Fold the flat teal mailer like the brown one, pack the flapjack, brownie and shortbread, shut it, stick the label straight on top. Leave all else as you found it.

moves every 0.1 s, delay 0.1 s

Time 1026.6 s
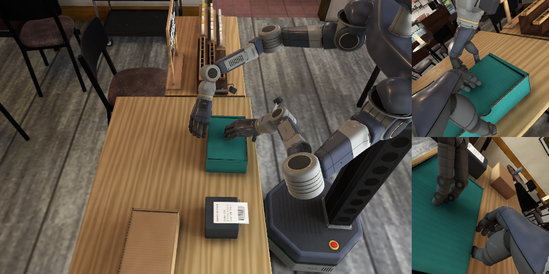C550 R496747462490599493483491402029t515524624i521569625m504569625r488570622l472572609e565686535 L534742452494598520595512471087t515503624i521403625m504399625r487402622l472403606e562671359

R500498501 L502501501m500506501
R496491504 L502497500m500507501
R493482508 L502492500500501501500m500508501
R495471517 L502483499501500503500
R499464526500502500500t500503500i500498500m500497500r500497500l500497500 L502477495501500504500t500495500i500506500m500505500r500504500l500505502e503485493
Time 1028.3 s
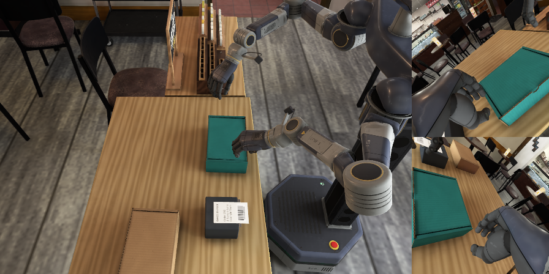C550 R518723495494599491425489434023t515528625i521566626m504566625r488567622l472569609e597664573 L534724418486598515596517476023t516472624i521435625m504435625r487433622l472431609e592646334

R524493521498518497500e528485512 L500493471498498500500t501484495i500509497m500504498
R523494520498517497500e528488510 L500494474499498501500t499500500i500499500m500499500e526493494
R519495516498513498500e522491507 L501495481i500496501e520497496
R513496511499509499500 L501497488499499500500e512500496
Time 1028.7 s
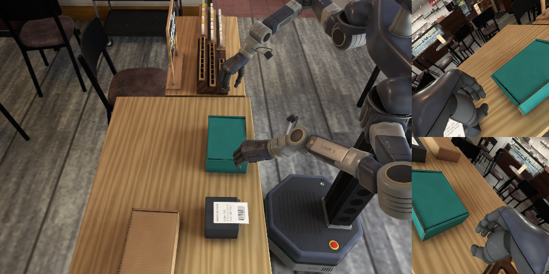C550 R528720504495599489411491456024t515527625i521566626m504566625r488567622l472569609e609659578 L534721405485598513596518479016t515467623i521437624m504435624r487433622l472431609e604643331

R506498505499505499500 L500498494e504500499
hold
hold
hold
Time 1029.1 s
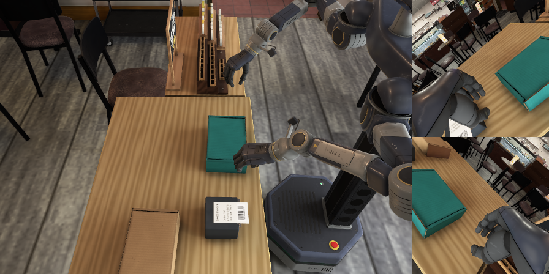C550 R531720506495599488408491462024t515527625i521566626m504566625r488567622l472569609e611658578 L534720403485598512596517479024t514472624i521434625m504434625r487433622l472431609e606643330

hold
R502499500
hold
R502499501 L501499501
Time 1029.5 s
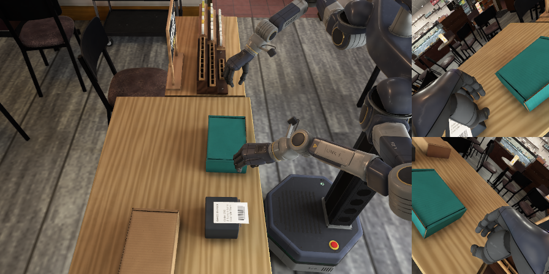C550 R531720506495599488408491462024t515527625i521566626m504566625r488567622l472569609e611658578 L534720403485598512596517479024t514472624i521434625m504434625r487433622l472431609e606643330

hold
hold
L501500500
R502500502500501499500 L498501501500500503500
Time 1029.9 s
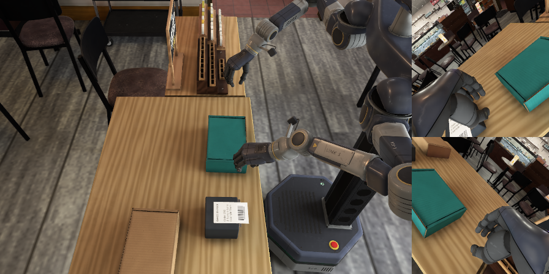C550 R531720507495599488408491462024t515527625i521566626m504566625r488567622l472569609e611658578 L534720404485598512596517479024t514472624i521434625m504434625r487433622l472431609e605643330

R503500505501502498500 L493503504500499506500
R505500508501503496500 L487504507501498510500
R508500512501504494500 L481506509501497514500
R510499516501506492500 L478507510501495516500
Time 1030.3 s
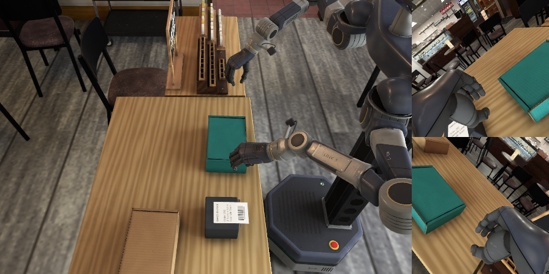C550 R533720510501599490406497466024t515527625i521566626m504566625r488567622l472569609e613656579 L528722406471595512593531482024t514472624i521434625m504434625r487433622l472431609e604662328

R511500519501508491500 L477508512501495517500e496567509
R511501521501508490500 L476508512501496518500e499564515
R512501521501508490500 L476508512500496519500e502562520
R512500521501508490500 L476508512500496519500e504558525
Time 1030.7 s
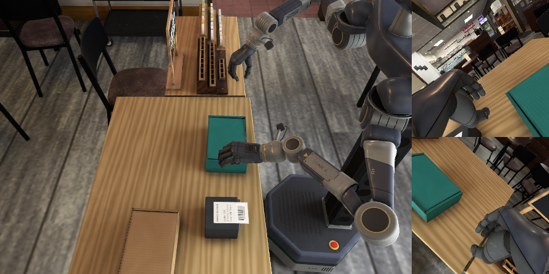C550 R538720519514598490403512478024t515527625i521566626m504566625r488567622l472569609e616652579 L516725411446584511583555489024t514472624i521434625m504433625r487433622l472431609e604690334

R511500520501507490500 L476508512501496518500e505553529
R510500517501506491500 L477507511501496517500e505547530
R508500515501505493500 L479507510501496516500e504539530
R506500510501504495500 L484505508500497512500
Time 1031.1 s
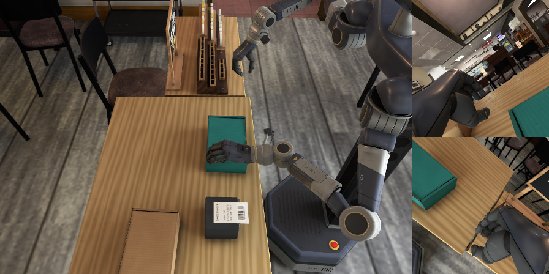C550 R542720527526596489404525487024t515527625i521566626m504566625r488567622l472569609e619649579 L504729416426567507567574495024t514472624i521434625m504433625r487433622l472431609e606710347

R505500506501503497500 L491503505500498508500
R503500502 L496501502
L499500500500500502500
L501499499
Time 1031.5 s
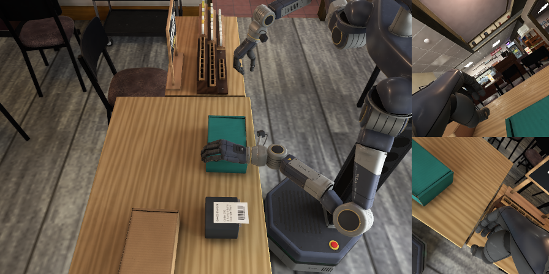C550 R544721529528595489404527490024t515527625i521566626m504566625r488567622l472569609e619648579 L501729418422562506562579495024t514472624i521434625m504433625r487433622l472431609e606715351

hold
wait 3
L500499499
hold
hold
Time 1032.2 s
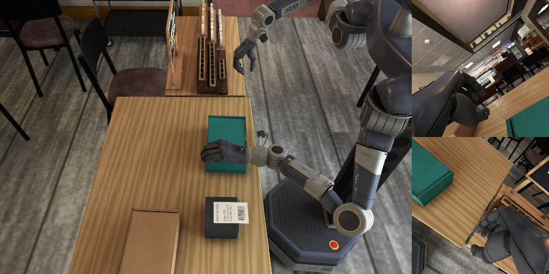C550 R543721529528595489404527490024t515527625i521566626m504566625r488567622l472569609e619648579 L501729417421562506561579495024t514472624i521434625m504433625r487433622l472431609e606715351

hold
B498502500
B490508502
R501499499 B480516505
R503497496500500500500 B470523507
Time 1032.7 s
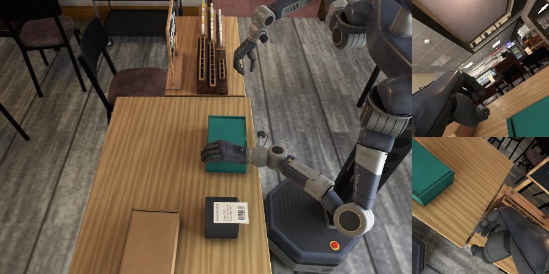C550 R545721527529595489405528489024t515527625i521566626m504566625r488567622l472569609e622648575 L503730415422562505562578495024t514472624i521434625m504433625r487433622l472431609e611714347

R505496495 B462529508
B455534509
B452537510
B452537510
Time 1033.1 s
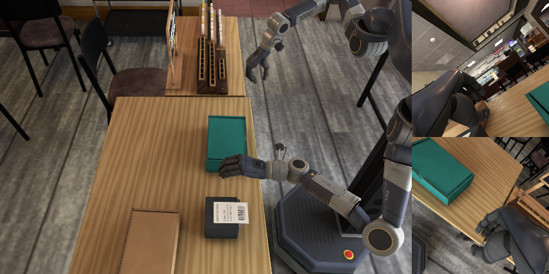C550 R561720508529595490405528487024t515527625i521566626m504566625r488567622l472569609e637649559 L522729396421561504561579497024t514472624i521434625m504433625r487433622l472431609e632714330

B454536510
B458533509
B464528508
B472521506
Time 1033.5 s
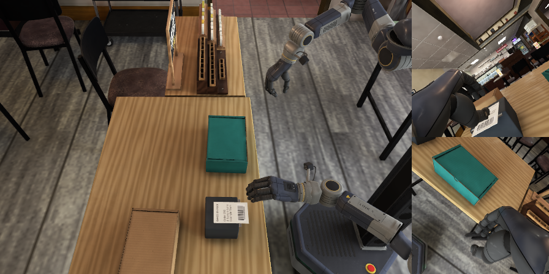C550 R578720489529595491405528484024t515527625i521566626m504566625r488567622l472569609e651649543 L542729376421561501561579499024t514472624i521434625m504433625r487433622l472431609e653714314

B481514504
B491507502
hold
hold
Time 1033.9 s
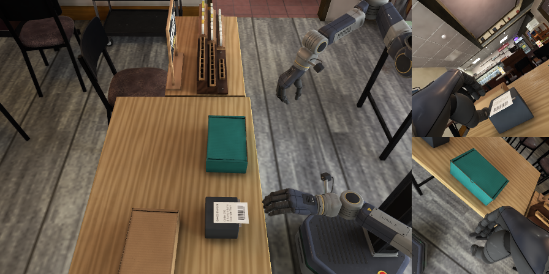C550 R585720482529595491405528483024t515527625i521566626m504566625r488567622l472569609e656649538 L550729369421561501561579500024t514472624i521434625m504433625r487433622l472431609e659714310

hold
hold
hold
hold
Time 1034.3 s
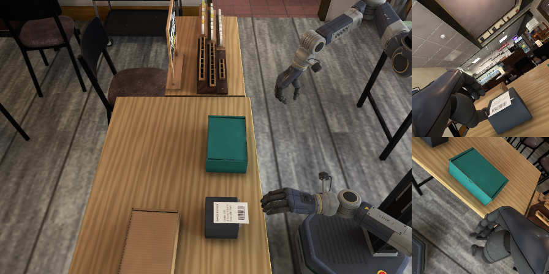C550 R584721483530595491405528483024t515527625i521566626m504566625r488567622l472569609e656649539 L549729369421562500562579500024t514472624i521434625m504433625r487433622l472431609e659714310

hold
hold
hold
L498507500500500503500
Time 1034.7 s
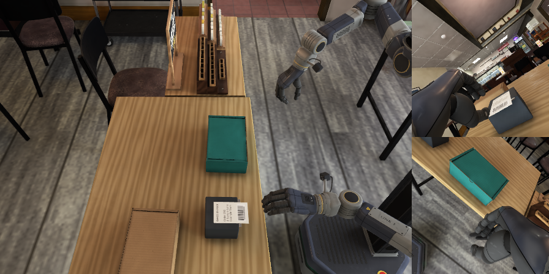C550 R584721483530595491405528483024t515527625i521566626m504566625r488567622l472569609e656649539 L549729369421562500562579500024t514472624i521434625m504433625r487433622l472431609e659714310

L494516500500500507500
L489525500500500510500
L485530501500501512500
L483524502501501510500
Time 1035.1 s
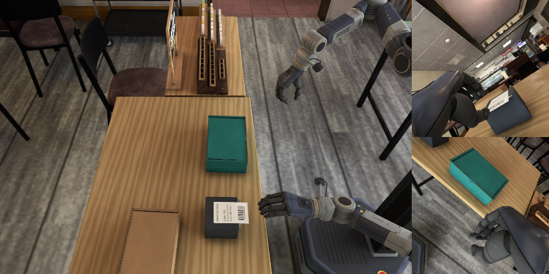C550 R584721483529595491405528483024t515527625i521566626m504566625r488567622l472569609e656649539 L546736369416554500554584500024t514472624i521434625m504433625r487433622l472431609e659718314

L482513502501501506500
L482505500
L483502499
L487500500
